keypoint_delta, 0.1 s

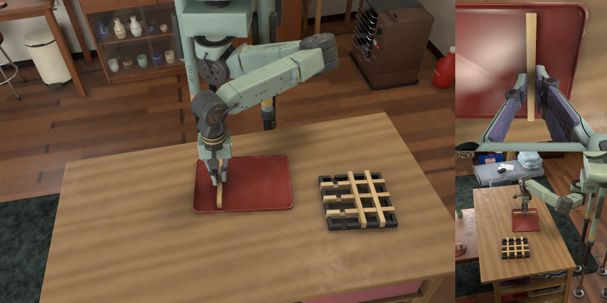R -97 865 745, 0 100 0, -100 0 1, 11. Base. Camera 906, -6 72 69, 100 8 0

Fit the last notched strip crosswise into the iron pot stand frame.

R500497500489499500511499500 B500500500
